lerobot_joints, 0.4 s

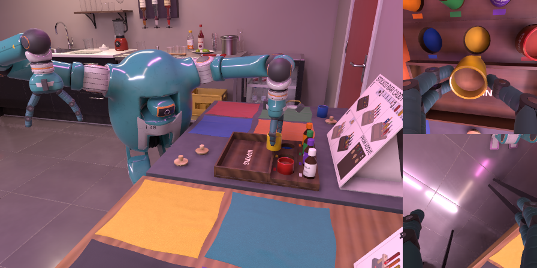R joints 127 119 -74 128 118 -103 -50, 328 -380 192, 0 0 -100, 0 100 0, 126, tips 0 -75 146, 12 74 147, -12 74 147. L joints 108 70 -67 85 -84 104 -2, 550 295 95, -12 9 -99, 72 -67 -15, 42, tips 0 30 145, 12 -30 146, -12 -29 146. Torso joints 376. Base. Camera 1298 -259 485, -86 33 -38, 37 93 -2
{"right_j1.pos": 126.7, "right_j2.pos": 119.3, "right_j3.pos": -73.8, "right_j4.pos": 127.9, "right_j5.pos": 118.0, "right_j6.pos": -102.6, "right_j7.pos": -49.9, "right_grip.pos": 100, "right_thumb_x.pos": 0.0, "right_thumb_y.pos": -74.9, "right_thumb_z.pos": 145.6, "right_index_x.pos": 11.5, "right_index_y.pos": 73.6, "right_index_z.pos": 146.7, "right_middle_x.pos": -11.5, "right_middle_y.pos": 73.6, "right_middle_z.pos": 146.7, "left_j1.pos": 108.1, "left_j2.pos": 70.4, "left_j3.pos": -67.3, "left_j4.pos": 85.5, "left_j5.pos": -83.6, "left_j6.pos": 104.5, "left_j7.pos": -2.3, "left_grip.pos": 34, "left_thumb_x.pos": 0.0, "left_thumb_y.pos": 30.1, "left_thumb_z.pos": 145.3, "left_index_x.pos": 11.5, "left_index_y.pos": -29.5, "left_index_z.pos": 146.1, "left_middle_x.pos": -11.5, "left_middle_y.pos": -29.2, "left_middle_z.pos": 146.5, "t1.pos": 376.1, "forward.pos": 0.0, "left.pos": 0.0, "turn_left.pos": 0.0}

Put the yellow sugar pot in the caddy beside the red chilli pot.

{"right_j1.pos": 126.7, "right_j2.pos": 119.3, "right_j3.pos": -73.8, "right_j4.pos": 127.9, "right_j5.pos": 118.0, "right_j6.pos": -102.6, "right_j7.pos": -49.9, "right_grip.pos": 100, "right_thumb_x.pos": 0.0, "right_thumb_y.pos": -74.9, "right_thumb_z.pos": 145.6, "right_index_x.pos": 11.5, "right_index_y.pos": 73.6, "right_index_z.pos": 146.8, "right_middle_x.pos": -11.5, "right_middle_y.pos": 73.6, "right_middle_z.pos": 146.8, "left_j1.pos": 108.0, "left_j2.pos": 70.2, "left_j3.pos": -67.4, "left_j4.pos": 84.3, "left_j5.pos": -83.8, "left_j6.pos": 104.5, "left_j7.pos": -3.4, "left_grip.pos": 22, "left_thumb_x.pos": 0.0, "left_thumb_y.pos": 17.3, "left_thumb_z.pos": 141.4, "left_index_x.pos": 11.5, "left_index_y.pos": -19.7, "left_index_z.pos": 144.0, "left_middle_x.pos": -11.5, "left_middle_y.pos": -19.8, "left_middle_z.pos": 144.0, "t1.pos": 376.2, "forward.pos": 0.0, "left.pos": 0.0, "turn_left.pos": 0.0}
